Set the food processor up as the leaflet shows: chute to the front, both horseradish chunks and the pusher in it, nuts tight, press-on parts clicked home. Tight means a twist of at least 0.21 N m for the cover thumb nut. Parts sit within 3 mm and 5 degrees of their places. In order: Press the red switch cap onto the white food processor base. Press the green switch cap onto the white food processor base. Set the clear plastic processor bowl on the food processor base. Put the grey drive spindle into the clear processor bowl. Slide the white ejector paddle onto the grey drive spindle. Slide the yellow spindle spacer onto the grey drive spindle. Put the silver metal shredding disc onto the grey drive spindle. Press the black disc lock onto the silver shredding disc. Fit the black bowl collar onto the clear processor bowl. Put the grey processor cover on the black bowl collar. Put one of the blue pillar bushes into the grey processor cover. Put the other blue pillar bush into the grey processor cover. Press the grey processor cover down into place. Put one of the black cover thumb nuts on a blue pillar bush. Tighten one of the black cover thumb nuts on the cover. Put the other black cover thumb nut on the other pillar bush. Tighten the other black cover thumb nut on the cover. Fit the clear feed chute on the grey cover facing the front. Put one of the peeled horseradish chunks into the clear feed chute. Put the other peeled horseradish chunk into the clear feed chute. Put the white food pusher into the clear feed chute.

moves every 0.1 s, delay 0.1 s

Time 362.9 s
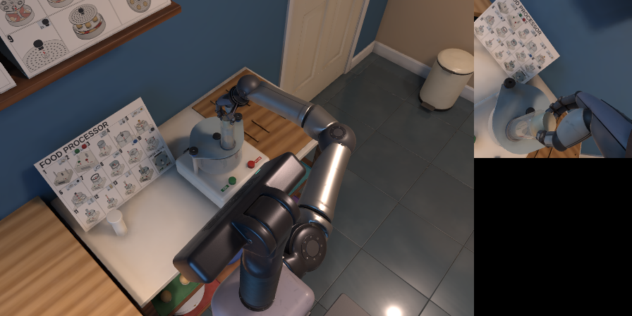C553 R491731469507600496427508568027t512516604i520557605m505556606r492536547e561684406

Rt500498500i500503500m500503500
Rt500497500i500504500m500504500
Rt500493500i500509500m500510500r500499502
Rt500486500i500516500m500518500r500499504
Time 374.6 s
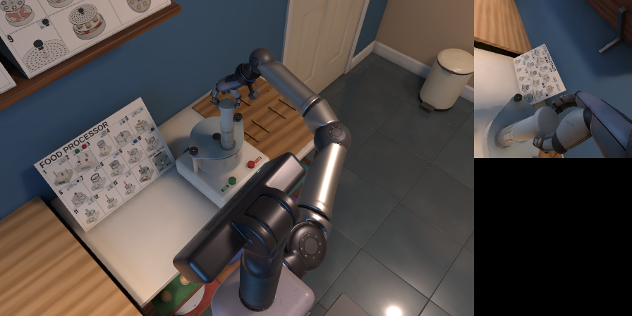C553 R492714468499600500403499523045t512510604i520568605m505568605r492536547e559684407

R499507499t502518498r500501500
R499506498
R500504498
hold
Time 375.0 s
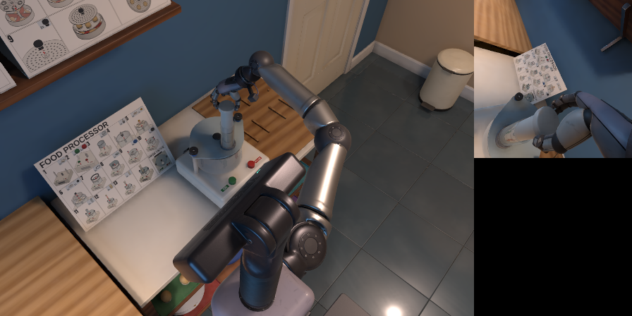C553 R491716468499600500403499523045t512509605i520568605m505567605r492536547e559685407

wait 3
Rt501509499i500495499m500495499
R499498499t499500500i500499500m500499500
Rt500499500i500502500m500502500
Rt500498500i500503500m500503500
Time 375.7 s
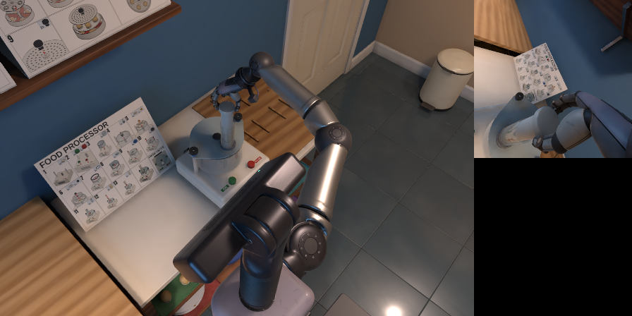C553 R491717468499600500403499523048t512507605i520568605m505568605r492536547e559685407

Rt500497500i500504500m500504500
R500496498t500493500i500508500m500508500r500499502
R501485498t500488500i500513500m500513500r500499504
R505473498t500491500i500510500r500499504
